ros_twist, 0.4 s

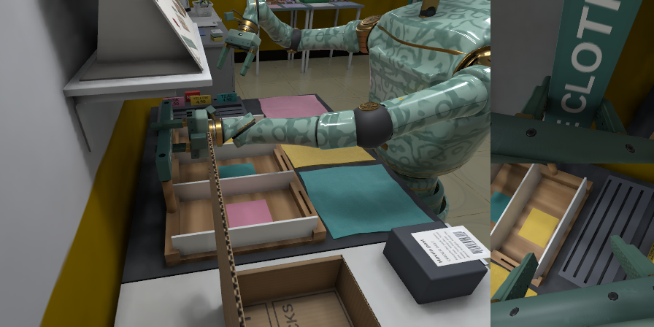R 617 -252 206, 50 35 -79, 58 -82 0, 98. L 861 83 160, 100 -6 1, 1 0 -100, 50. Base. Camera 800 751 522, -18 -80 -57, -97 23 -1

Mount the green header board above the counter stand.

right_twist: {linear: {x: 0.000, y: 0.000, z: 0.000}, angular: {x: 0.00, y: 0.00, z: 0.00}}
right_gripper: {position: 0.098}
left_twist: {linear: {x: -0.001, y: 0.000, z: -0.015}, angular: {x: 0.00, y: 0.00, z: 0.00}}
left_gripper: {position: 0.040}
cmd_vel: {linear: {x: 0.000, y: 0.000}, angular: {z: 0.000}}
